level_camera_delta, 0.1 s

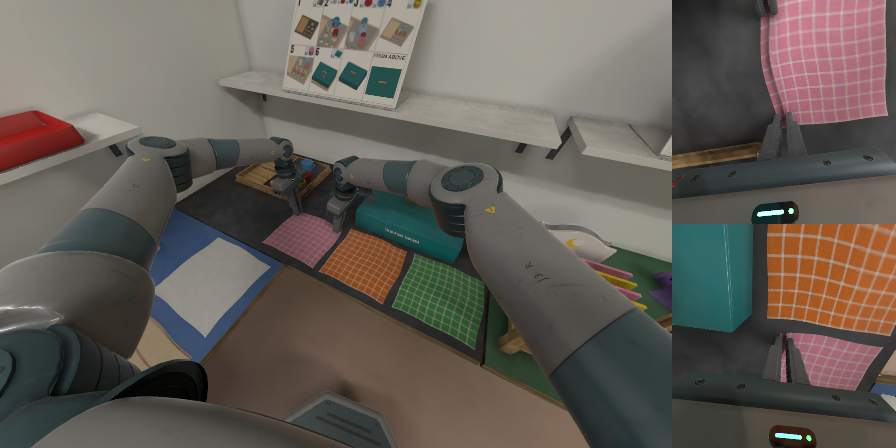R 5 601 576, -12 99 7, -51 0 -86, 8. L -153 601 669, 12 99 -6, -51 1 -86, 9. Base. Head 18 45. Camera 1376, 0 71 70, 100 0 0

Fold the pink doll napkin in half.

R497504496500500500497 L498504496499499500497 B500500500 E500500
